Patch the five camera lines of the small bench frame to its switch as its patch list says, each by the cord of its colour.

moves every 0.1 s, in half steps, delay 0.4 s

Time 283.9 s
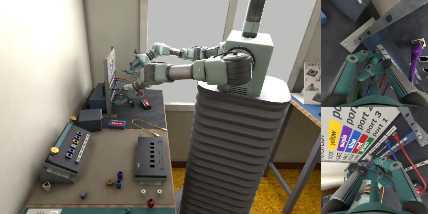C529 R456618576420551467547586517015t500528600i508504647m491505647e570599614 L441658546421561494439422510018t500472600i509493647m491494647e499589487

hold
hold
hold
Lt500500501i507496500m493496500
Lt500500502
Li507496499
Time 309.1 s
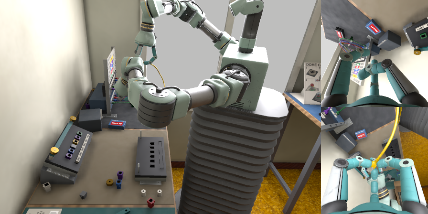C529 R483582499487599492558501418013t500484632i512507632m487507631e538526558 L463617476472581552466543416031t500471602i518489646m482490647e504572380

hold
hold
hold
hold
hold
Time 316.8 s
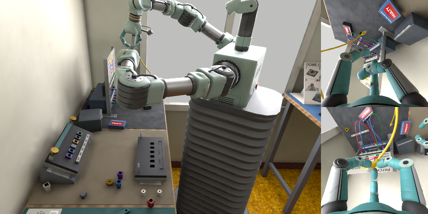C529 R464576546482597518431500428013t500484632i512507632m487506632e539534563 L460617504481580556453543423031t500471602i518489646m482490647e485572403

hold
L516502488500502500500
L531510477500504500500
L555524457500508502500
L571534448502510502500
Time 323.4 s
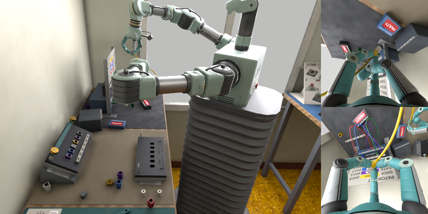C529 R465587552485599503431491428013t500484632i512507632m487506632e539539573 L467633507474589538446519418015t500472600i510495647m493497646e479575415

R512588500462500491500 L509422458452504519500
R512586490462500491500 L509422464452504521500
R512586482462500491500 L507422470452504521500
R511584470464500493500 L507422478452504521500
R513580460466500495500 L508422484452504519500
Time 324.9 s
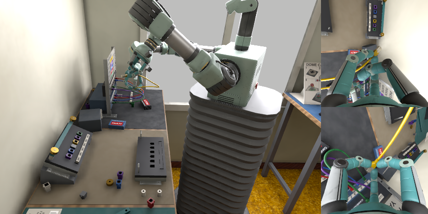C529 R469634537499579439427458446013t500484632i512507632m487506632e539584592 L468590491440570462451430449015t500472600i510495647m493497646e492521448

R506514482 L505442528464504517500
L505456522472502513500
L502472512
L502484506e502508516
hold
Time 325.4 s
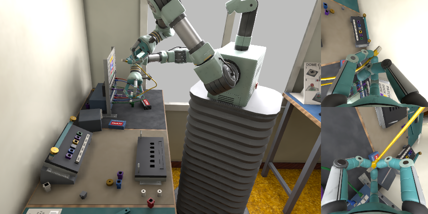C529 R470642528501571430425454452013t500484632i512507631m487506632e538595588 L469576498431548446460412474015t500472600i510495647m493497646e504511468

hold
hold
hold
hold
hold
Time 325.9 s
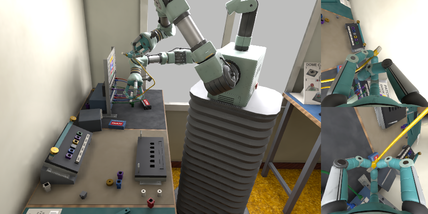C529 R471643527500571429425453453013t500484632i512507631m487506632e538596588 L469571500429539442464408483015t500472600i510495647m493497646e509509475

R502496498
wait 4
Rt500492503i503502499m497502499
Rt500489507i506504504m494504504
Rt500489507i506504504m495505504
Rt500489505i506504503m496504503
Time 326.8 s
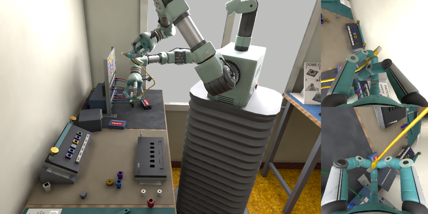C529 R470642527500571429425453453013t500484632i512507631m487506632e538596588 L468571500429539442464409482015t500472600i510495647m493497646e509509475

Rt500492502i501501502m500501502
Rt500493500i498499501m502498501
Rt500495500i497498501m503498501
Rt500495499i497498501m502498501
Rt500495499i499499501m501499501
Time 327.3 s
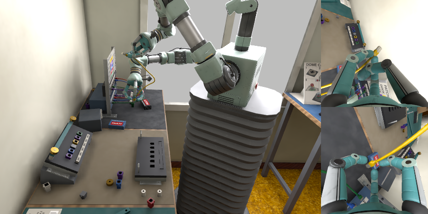C529 R470642527500571429425453453030t500472639i518510635m482511635e538596588 L468571500429539442464409482015t500473600i510495647m493497646e509509475

Rt500496499i500500502m500500502
Rt500498499
Ri501500502m499501502
Ri501501502m499501502
Ri501501502m499501502
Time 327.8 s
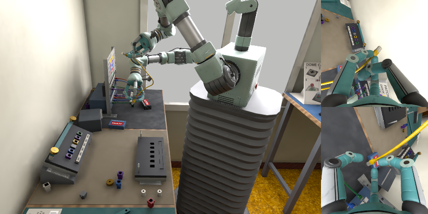C529 R470642527500571429425453453033t500462639i516509636m484509637e538596588 L468571500429539442464409482015t500472600i510495647m493497646e509509475

Ri501501502m499501502
Ri502501502m498501502
Ri502501502m498501502
Rt500498502i502501502m498501502
R502486510t500497503i502501502m498501502
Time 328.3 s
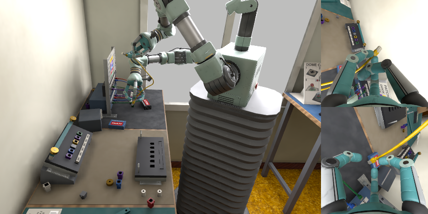C529 R470642527500571429425453453037t500460638i517510639m482510640e538596588 L468571500429539442464409482015t500473600i510495647m493497646e509509475

R503472522500498502500t500496504i502501502m498501502e500500500
R507458534504494510500t500496504i502501502m498501502e504494514
R511454534508486520500t500496503i502501502m498501502
R515460526513480530500t500495503i502501502m498501502
R516468512515476538500t500494503i502501502m498501502
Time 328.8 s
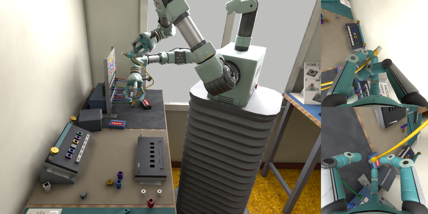C529 R470642527501571429425453453042t500459640i520512643m480512643e538596588 L468571500429539442464409482015t500472600i510495647m493497646e509509475

R518478504517474540500t500494502i502501502
R518482496519472542500t500495501
R518484496519472542500
R518484494517472544500
R518488494517472544500
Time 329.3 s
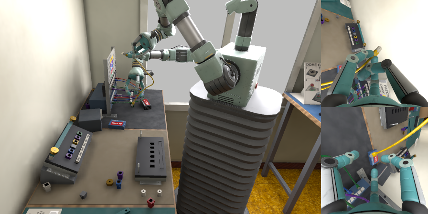C529 R471635533497574433436447444053t500451645i523513646m476514646e541594593 L469571500429539442464409483015t500473600i510495647m493497646e509509475

R516490492517472544500
R516492490517472542500
R514492488517474542500
R514494488517474542500
R512496488517474544500
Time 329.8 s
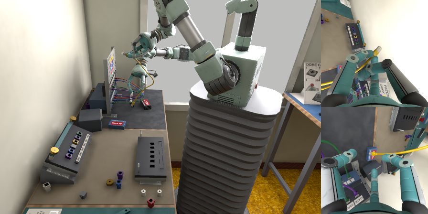C529 R474633532487579440464440428057t500446646i525514647m476514647e545594598 L468571500429539442464409483015t500472600i510495647m493497646e509509475

R512498488519472544500
R512496488519472544500
R512496488517474538500
R510498490513480532500
R508498494509486522500
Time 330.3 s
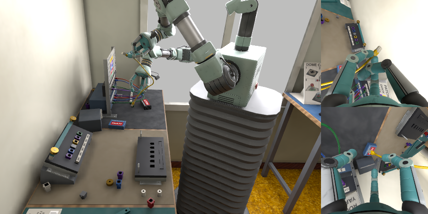C529 R476632531474580446494443418057t500446646i525514647m476514647e548597602 L469571500429539442464409483015t500473600i510495647m493497646e509509475

hold
R504498498
hold
hold
hold
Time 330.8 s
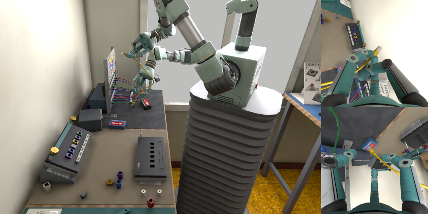C529 R477632529463578450521454414057t500446646i525514647m476514647e550601603 L469571500429539442464408483015t500472600i510495647m493497646e509509475

hold
R502498496
hold
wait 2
Rt500505501
Rt500509501
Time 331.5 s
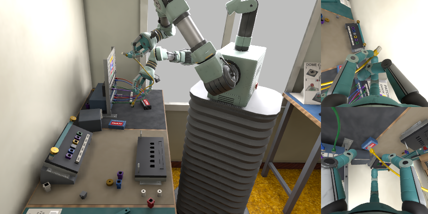C529 R477632529462578450523455414057t500446646i525514647m476514647e551602604 L469571500429539442464408483015t500472600i510495647m493497646e509509475

Rt500504503
Rt500510500
Rt500515498
hold
Rt500514497
Rt500514496
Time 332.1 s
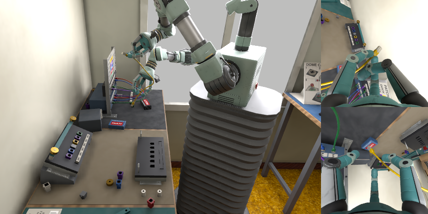C529 R477632528462578450523455414053t500453648i525514647m476514647e551602603 L469571500429539442464408483015t500473600i510495647m493497646e509509475

Rt500514495
Rt500513494
Rt500512494
Rt500511495
Rt500509496
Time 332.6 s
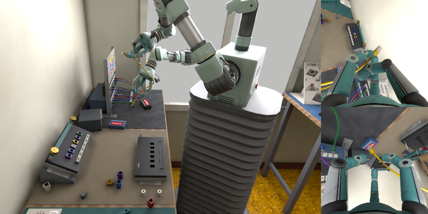C529 R477632528462578450523455414039t500473644i525514647m476514647e551602603 L469571500429539442464408483015t500472600i510495647m493497646e509509475

Rt500508496
R500498498t500517490
R496508496t500516490
R488522492502498498500t500515490
R482536488502498496500t500513490
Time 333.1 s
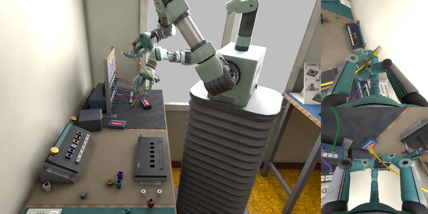C529 R477632528462578450523455414027t500492636i525514647m476514647e551602603 L469571500429539442464408483015t500473600i510495647m493497646e509509475

R478544487t500513490
R478544485t500512484
R482540482502500498500t500510487
R486532482t500505491
R490526482t500502494
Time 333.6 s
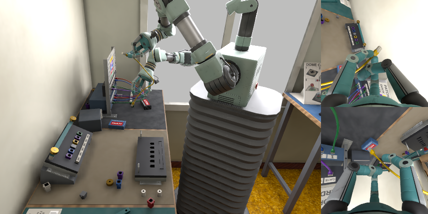C529 R476635528463578450523455414031t500514623i525514647m476514647e550603602 L469571500429539442464408483015t500472600i510495647m493497646e509509475

hold
Rt500500496
Rt500500496
Rt500500496
hold
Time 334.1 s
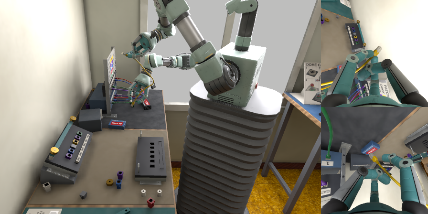C529 R472643525465579450523456413039t500527606i525514647m476514647e547607597 L468571500429539442464409483015t500473600i510495647m493497646e509509475

hold
Ri493496501m507496501
Rt500500501
Ri492495501m508496501
Rt500501502i490494499m510494499
Rt500501502i489494498m510494498
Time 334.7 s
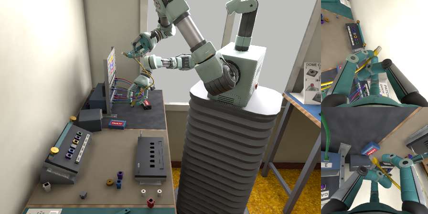C529 R471644524465579451523456413039t500527599i524514647m476514647e547608596 L469571500429539442464408483015t500472600i510495647m493497646e509509475

Rt500501502i488493496m511493496
Ri491495496m509494496
Ri487493493m513494494
Ri485494492
Ri484496491
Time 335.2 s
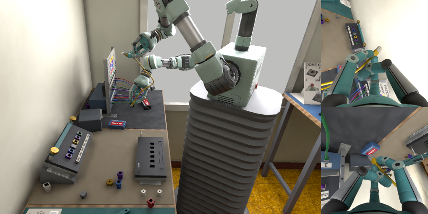C529 R471644524465579451523456413020t500528601i511506647m488506647e547608596 L469571500429539442464409483015t500473600i510495647m493497646e509509475

Rt500499498i482499490
Ri480501490
Rt500499498i480502490
hold
hold
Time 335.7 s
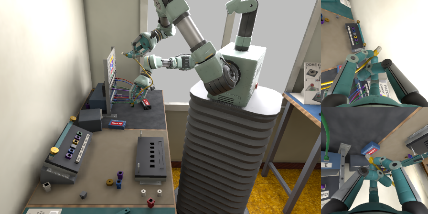C529 R471644524465579451523456413015t500529602i508501645m490501646e547608596 L469571500429539442464409483015t500472600i510495647m493497646e509509475

hold
Rt500500501i508505501m495503500
Rt500501502i507504500m493504500
Rt500501502i507503499m493504499
Ri508503500m493505500
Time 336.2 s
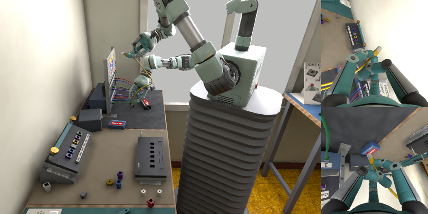C529 R471644524465579451523456413015t500528600i504504645m487502647e547608596 L469571500429539442464409483015t500473600i510495647m493497646e509509475

Rt500499498i509504502m498504500
Ri507503503m501504500
hold
Ri501500501
Rm501501500
